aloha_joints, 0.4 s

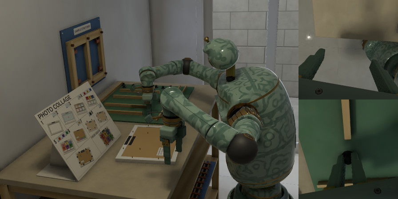R joints 116 58 -93 107 -122 114 16, 527 -291 24, 0 0 -100, -8 -100 0, 13. L joints 154 79 -108 124 -119 137 -29, 401 363 131, 1 0 -100, -42 -91 0, 86. Torso joints 161. Base. Camera 384 1579 791, 7 -94 -35, -100 -5 -6
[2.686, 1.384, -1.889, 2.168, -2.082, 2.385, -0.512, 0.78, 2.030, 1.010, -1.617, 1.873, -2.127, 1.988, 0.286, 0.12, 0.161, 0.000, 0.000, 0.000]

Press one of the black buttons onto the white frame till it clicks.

[2.685, 1.385, -1.890, 2.167, -2.083, 2.385, -0.514, 0.78, 2.108, 0.958, -1.604, 1.858, -2.104, 2.073, 0.240, 0.00, 0.161, 0.000, 0.000, 0.000]
